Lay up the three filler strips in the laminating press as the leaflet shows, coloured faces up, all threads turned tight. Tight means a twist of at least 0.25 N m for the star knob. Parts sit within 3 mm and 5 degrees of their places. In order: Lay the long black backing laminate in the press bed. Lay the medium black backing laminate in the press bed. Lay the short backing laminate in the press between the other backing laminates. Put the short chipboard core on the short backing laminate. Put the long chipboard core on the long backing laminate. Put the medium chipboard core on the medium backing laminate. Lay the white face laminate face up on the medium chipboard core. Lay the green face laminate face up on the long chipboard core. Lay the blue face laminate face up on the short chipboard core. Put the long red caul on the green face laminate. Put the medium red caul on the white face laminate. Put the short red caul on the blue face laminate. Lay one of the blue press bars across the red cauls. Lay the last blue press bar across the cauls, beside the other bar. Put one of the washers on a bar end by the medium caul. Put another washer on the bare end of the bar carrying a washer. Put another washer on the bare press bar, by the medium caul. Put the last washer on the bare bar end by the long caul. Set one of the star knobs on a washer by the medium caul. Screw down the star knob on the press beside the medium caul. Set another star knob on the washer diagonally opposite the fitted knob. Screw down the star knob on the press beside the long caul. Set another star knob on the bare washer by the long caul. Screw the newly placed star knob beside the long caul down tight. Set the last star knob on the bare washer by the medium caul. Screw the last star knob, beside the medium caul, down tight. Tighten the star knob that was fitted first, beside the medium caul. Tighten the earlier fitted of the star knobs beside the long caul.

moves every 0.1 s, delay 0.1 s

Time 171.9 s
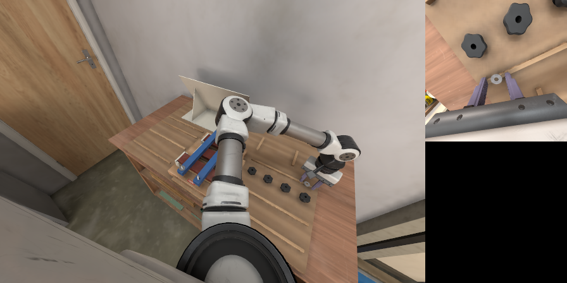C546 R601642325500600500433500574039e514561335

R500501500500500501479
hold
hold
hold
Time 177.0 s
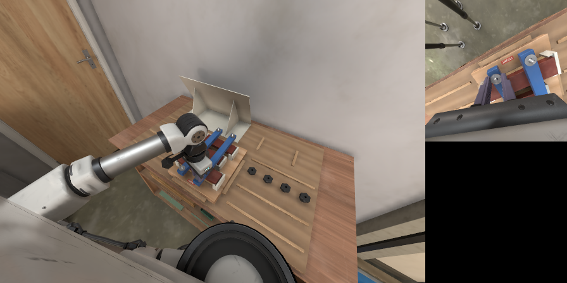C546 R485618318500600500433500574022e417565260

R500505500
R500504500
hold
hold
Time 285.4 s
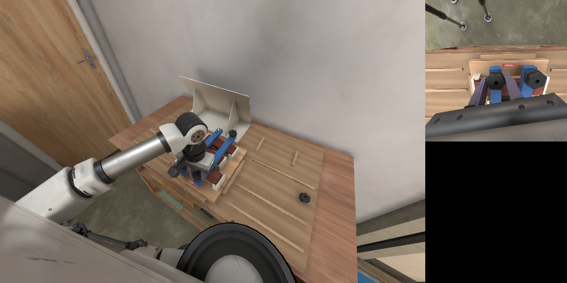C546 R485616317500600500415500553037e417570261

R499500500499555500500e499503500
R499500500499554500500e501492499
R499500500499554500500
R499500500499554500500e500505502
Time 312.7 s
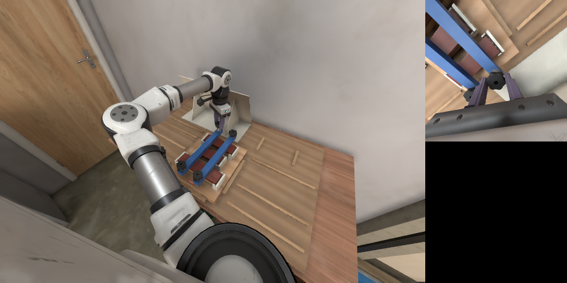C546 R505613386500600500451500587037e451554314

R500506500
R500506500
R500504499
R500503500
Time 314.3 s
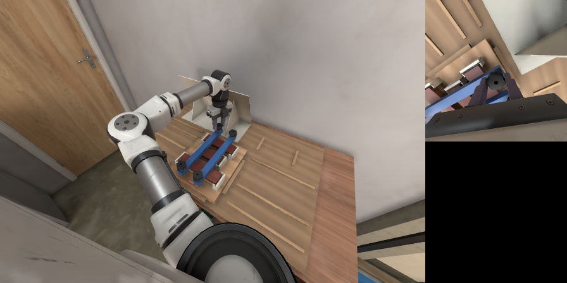C546 R505615386500600500588500548037e449562315

R500501501500549500500
R500501501500549500500
R500501500501548500500
R500501500501545500511
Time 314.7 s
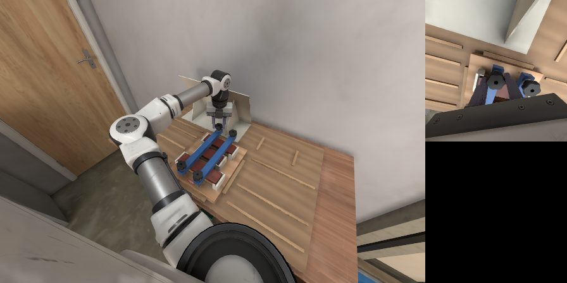C546 R505615386500600500597500477037e449564316

R500501500500528500500
R500501501500510500500
hold
R500499500501496500500
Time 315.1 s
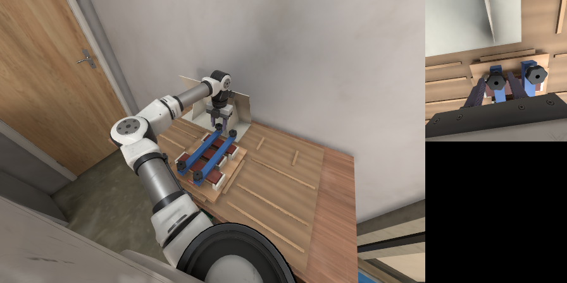C546 R505616386500600500588500453048e449565316

R500499500500479500500
R500500500500461500500
R501500500500452500500
R500500500500450500500
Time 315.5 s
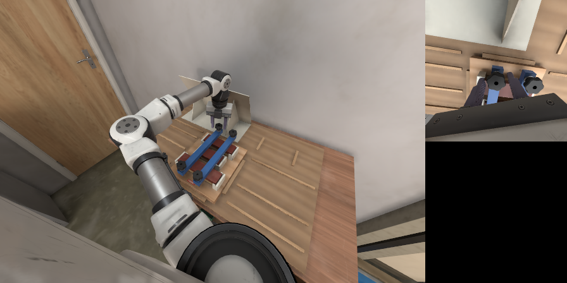C546 R505616386500600501600500500048e449563316

R500500500500451500500
R500500500500451499500
R500500500500451499500
R500500500500450500500
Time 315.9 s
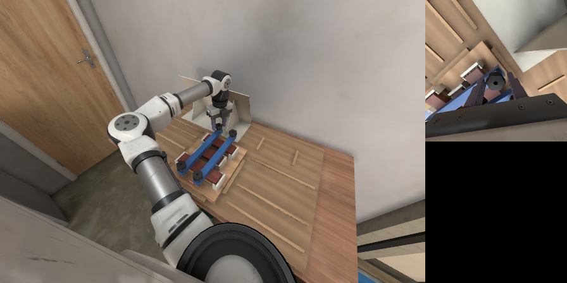C546 R505616386500600501573499568048e449561315

R500500500500450500500
R500500500500451499500
R500500500500451499500
R500500499500451500500
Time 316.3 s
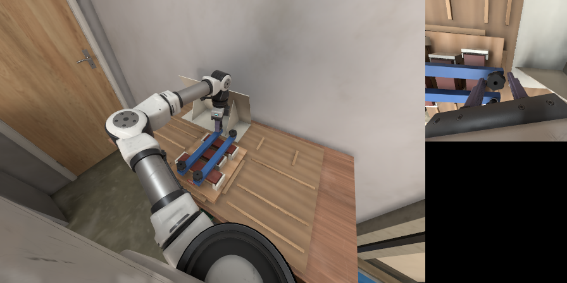C546 R505616386500600501507499600048e450558315

R500500500500451500500
R500500500500454499500
R500500500500471499500
R500500500500490500500
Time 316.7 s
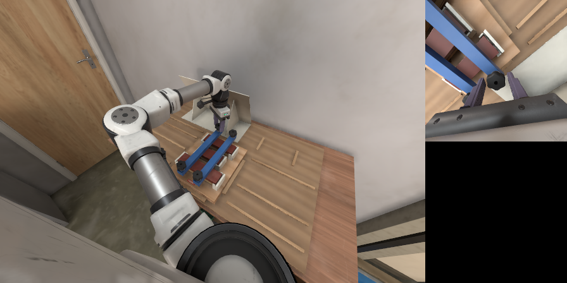C546 R505616386500600501448500585048e450555314

hold
R500500500500500500480
hold
hold
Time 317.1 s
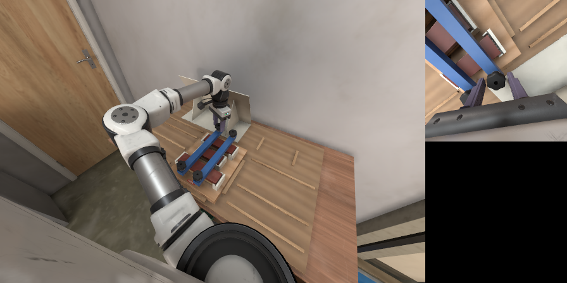C546 R505616386500600501447500585047e450555314

hold
hold
hold
R500500500500504500500
R500500500500521500500
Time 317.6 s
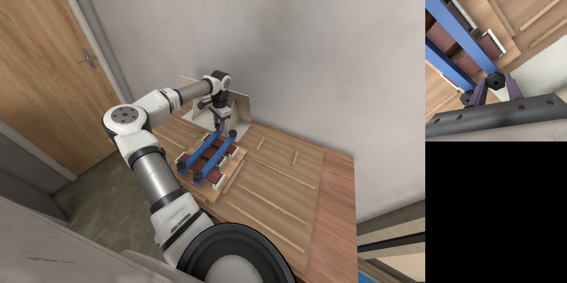C546 R505616386500600501447500585037e450555314

R500500500500539500500
R500500500500548501500
R500500500500549501500
R500500500500549500500
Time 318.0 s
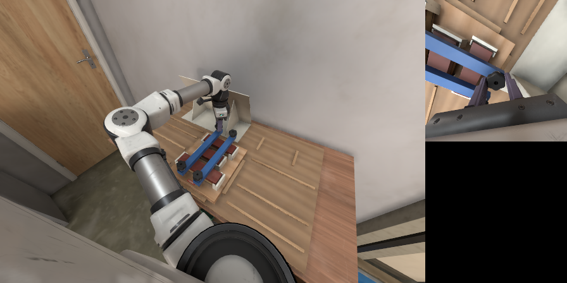C546 R505616386500600500503500600037e450558315

R500500500500550500500
R500500500500550501500
R500500500500549500500
R500500500501549500500
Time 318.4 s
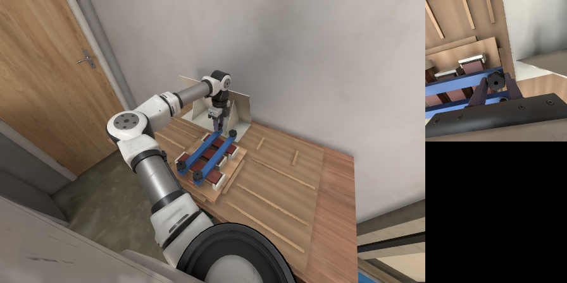C546 R505616386500600500570500571037e449561315

R500500500501550501500
R500500500500550500500
R500500500500549500500
R500500500501549501500
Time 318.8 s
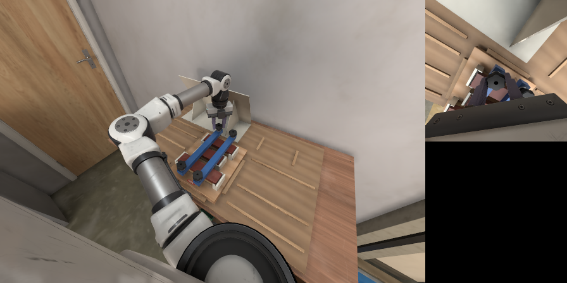C546 R505616386500600500600500505037e449564316

R500500500501546500500
R500500500500529500500
hold
hold
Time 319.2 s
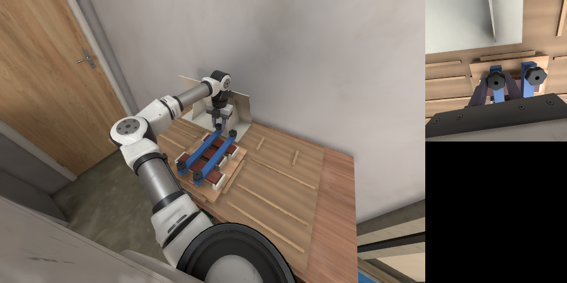C546 R505616386500600500589500453037e449565316

hold
R500500500501500500511
hold
hold
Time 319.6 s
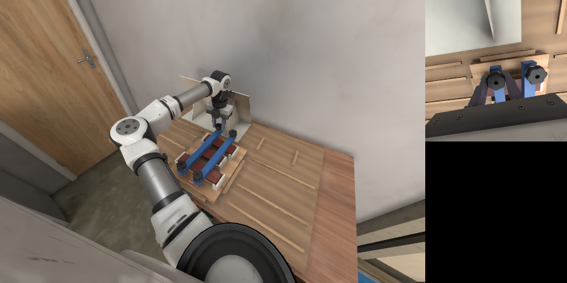C546 R505616386501600501588500453037e449565316

hold
hold
hold
R500500500500489500500
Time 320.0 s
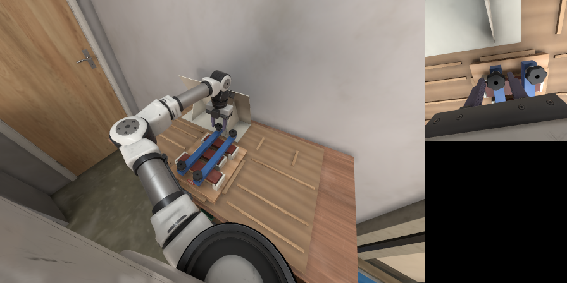C546 R505616386500600501588500453048e449565316

R500500500500469500500
R500500500499456500500
R500500500499451500500
R500500500500451500500
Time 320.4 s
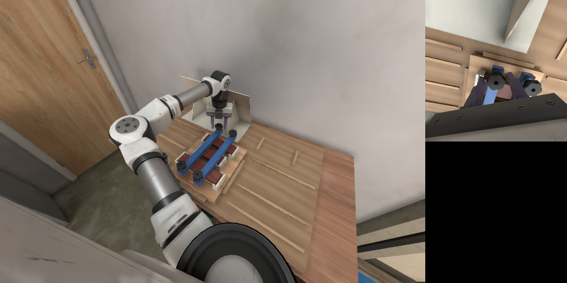C546 R505616386500600500600500510048e449563316

R500500500500451500500
R500500500500450499500
R500500501500450499500
R500500500500451500500
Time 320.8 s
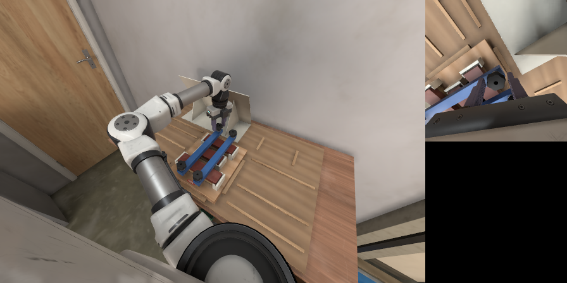C546 R505616386500600500566499575048e449561315

R500500500500451500500
R500500500500451500500
R500500500500451500500
R500500500500450500500
